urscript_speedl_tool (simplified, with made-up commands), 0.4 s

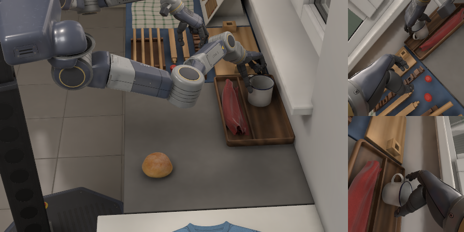R 278 1067 1505, 46 87 -21, 42 0 91, 96, tips 15 -12 123, 24 106 124, 6 106 126, -10 40 66, -22 39 60. L 60 1022 1675, 0 100 0, -99 0 11, 49, tips 15 -15 124, 24 -79 125, 6 -79 125, -10 -40 66, -21 -39 60. Base. Camera 1155, 0 63 78, 100 0 0

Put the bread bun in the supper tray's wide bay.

right: speedl(in_tool([0.070, -0.097, -0.097, -0.06, 0.00, -0.12]), a=5)
right: rq_move(0)
right: set_thumb([0.000, 0.000, 0.000])
right: set_index([0.000, 0.000, 0.000])
right: set_middle([0.000, 0.000, 0.000])
right: set_ring([0.000, 0.000, 0.000])
right: set_little([0.000, 0.000, 0.000])
left: speedl(in_tool([0.000, 0.000, 0.000, 0.00, 0.00, 0.00]), a=5)
left: rq_move(123)
left: set_thumb([0.000, 0.000, 0.000])
left: set_index([0.000, 0.000, 0.000])
left: set_middle([0.000, 0.000, 0.000])
left: set_ring([0.000, 0.000, 0.000])
left: set_little([0.000, 0.000, 0.000])
set_base([0.000, 0.000, 0.000])
